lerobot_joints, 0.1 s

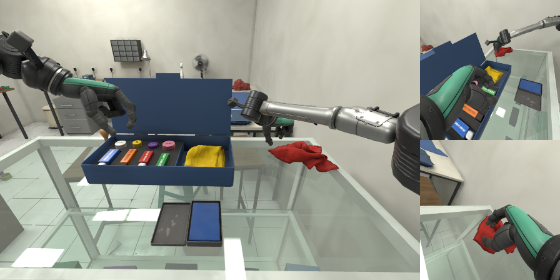R joints 107 16 -114 55 -124 80 -85, 717 -226 65, 21 -23 -95, 60 -73 31, 31, tips 15 24 124, 24 70 125, 6 69 125, -10 40 66, -21 39 59. L joints 106 57 -84 75 136 -75 -18, 531 204 192, -27 -43 -86, -69 71 -15, 26, tips 15 -26 124, 24 -67 125, 7 -67 125, -10 -40 66, -21 -39 59. Torso joints 288. Base. Head 0 23. Camera 130 0 366, 89 0 -46, 0 -100 0
{"right_j1.pos": 107.5, "right_j2.pos": 16.2, "right_j3.pos": -113.6, "right_j4.pos": 55.0, "right_j5.pos": -124.4, "right_j6.pos": 80.3, "right_j7.pos": -85.1, "right_grip.pos": 32, "right_thumb_x.pos": 15.1, "right_thumb_y.pos": 23.7, "right_thumb_z.pos": 124.0, "right_index_x.pos": 23.5, "right_index_y.pos": 69.6, "right_index_z.pos": 125.4, "right_middle_x.pos": 6.5, "right_middle_y.pos": 69.2, "right_middle_z.pos": 125.1, "right_ring_x.pos": -9.7, "right_ring_y.pos": 39.9, "right_ring_z.pos": 65.8, "right_little_x.pos": -21.5, "right_little_y.pos": 39.1, "right_little_z.pos": 59.2, "left_j1.pos": 106.0, "left_j2.pos": 56.5, "left_j3.pos": -84.1, "left_j4.pos": 75.5, "left_j5.pos": 135.6, "left_j6.pos": -74.8, "left_j7.pos": -17.6, "left_grip.pos": 27, "left_thumb_x.pos": 14.8, "left_thumb_y.pos": -26.0, "left_thumb_z.pos": 124.4, "left_index_x.pos": 24.0, "left_index_y.pos": -67.5, "left_index_z.pos": 125.2, "left_middle_x.pos": 6.5, "left_middle_y.pos": -67.2, "left_middle_z.pos": 125.1, "left_ring_x.pos": -9.7, "left_ring_y.pos": -40.4, "left_ring_z.pos": 65.9, "left_little_x.pos": -21.3, "left_little_y.pos": -38.7, "left_little_z.pos": 59.2, "t1.pos": 288.3, "forward.pos": 0.0, "left.pos": 0.0, "turn_left.pos": 0.0, "pan.pos": -0.1, "tilt.pos": 23.0}

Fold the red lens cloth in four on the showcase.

{"right_j1.pos": 106.9, "right_j2.pos": 14.4, "right_j3.pos": -115.7, "right_j4.pos": 55.3, "right_j5.pos": -127.3, "right_j6.pos": 81.5, "right_j7.pos": -82.1, "right_grip.pos": 32, "right_thumb_x.pos": 15.3, "right_thumb_y.pos": 24.0, "right_thumb_z.pos": 124.0, "right_index_x.pos": 23.5, "right_index_y.pos": 69.4, "right_index_z.pos": 125.4, "right_middle_x.pos": 6.5, "right_middle_y.pos": 69.6, "right_middle_z.pos": 125.2, "right_ring_x.pos": -9.8, "right_ring_y.pos": 39.8, "right_ring_z.pos": 65.8, "right_little_x.pos": -21.0, "right_little_y.pos": 39.1, "right_little_z.pos": 58.9, "left_j1.pos": 106.0, "left_j2.pos": 56.5, "left_j3.pos": -84.1, "left_j4.pos": 75.4, "left_j5.pos": 135.6, "left_j6.pos": -74.8, "left_j7.pos": -17.6, "left_grip.pos": 27, "left_thumb_x.pos": 15.0, "left_thumb_y.pos": -26.0, "left_thumb_z.pos": 124.4, "left_index_x.pos": 24.0, "left_index_y.pos": -67.5, "left_index_z.pos": 125.2, "left_middle_x.pos": 6.5, "left_middle_y.pos": -67.2, "left_middle_z.pos": 125.1, "left_ring_x.pos": -9.7, "left_ring_y.pos": -40.5, "left_ring_z.pos": 65.5, "left_little_x.pos": -21.0, "left_little_y.pos": -38.7, "left_little_z.pos": 59.2, "t1.pos": 288.3, "forward.pos": 0.0, "left.pos": 0.1, "turn_left.pos": 0.0, "pan.pos": -0.1, "tilt.pos": 23.1}
